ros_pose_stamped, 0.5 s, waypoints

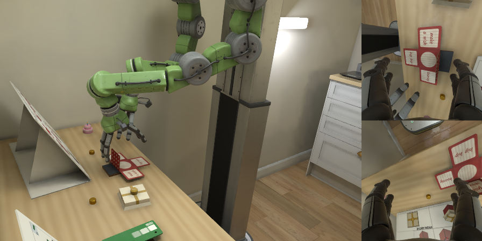R 391 -83 101, 19 -11 -98, 27 96 -5, 126, tips 18 -74 147, 18 74 147, -18 74 146, -18 -74 147. L 433 60 92, -29 -3 -96, 95 11 -29, 126, tips 18 74 147, 18 -74 147, -18 -74 147, -18 74 147. Base. Camera 725 1001 625, -44 -80 -39, -89 46 6
right_pose: {position: {x: 0.3914, y: -0.0825, z: 0.1006}, orientation: {x: 0.132, y: 0.985, z: -0.040, w: 0.100}}
right_gripper: {position: 0.1261}
right_thumb: {thumb_x: 0.0184, thumb_y: -0.0739, thumb_z: 0.1466}
right_index: {index_x: 0.0184, index_y: 0.0745, index_z: 0.1467}
right_middle: {middle_x: -0.0184, middle_y: 0.0743, middle_z: 0.1465}
right_ring: {ring_x: -0.0184, ring_y: -0.0737, ring_z: 0.1467}
left_pose: {position: {x: 0.4329, y: 0.0595, z: 0.0920}, orientation: {x: -0.659, y: -0.738, z: 0.110, w: 0.097}}
left_gripper: {position: 0.1261}
left_thumb: {thumb_x: 0.0184, thumb_y: 0.0740, thumb_z: 0.1466}
left_index: {index_x: 0.0184, index_y: -0.0741, index_z: 0.1465}
left_middle: {middle_x: -0.0184, middle_y: -0.0741, middle_z: 0.1465}
left_ring: {ring_x: -0.0184, ring_y: 0.0743, ring_z: 0.1468}
base: {forward: 0.0000, left: 0.0000, turn_left: 0.000}

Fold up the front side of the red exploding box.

right_pose: {position: {x: 0.3656, y: -0.0675, z: 0.0869}, orientation: {x: 0.130, y: 0.988, z: -0.047, w: 0.063}}
right_thumb: {thumb_x: 0.0184, thumb_y: -0.0738, thumb_z: 0.1467}
right_index: {index_x: 0.0184, index_y: 0.0749, index_z: 0.1466}
right_middle: {middle_x: -0.0184, middle_y: 0.0736, middle_z: 0.1467}
right_ring: {ring_x: -0.0184, ring_y: -0.0736, ring_z: 0.1467}
left_pose: {position: {x: 0.4337, y: 0.0699, z: 0.1137}, orientation: {x: -0.612, y: -0.778, z: 0.112, w: 0.090}}
left_ring: {ring_x: -0.0184, ring_y: 0.0751, ring_z: 0.1463}
base: {forward: 0.0001, left: -0.0001, turn_left: 0.000}
